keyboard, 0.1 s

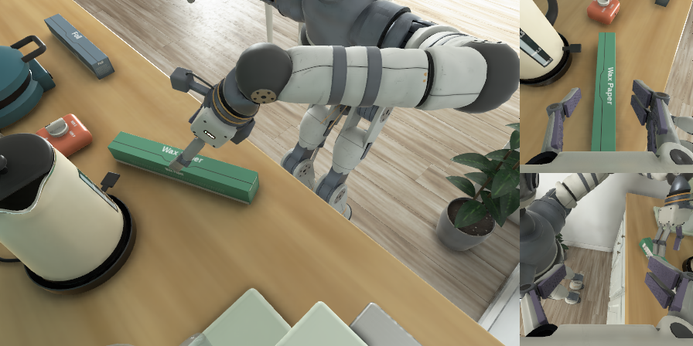R -91 316 677, 55 61 -57, -65 -11 -75, 120. L -145 439 388, -58 78 23, 35 -1 94, 82. Camera 1449, -5 81 59, 100 6 0

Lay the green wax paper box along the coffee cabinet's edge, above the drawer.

L> a1 f1
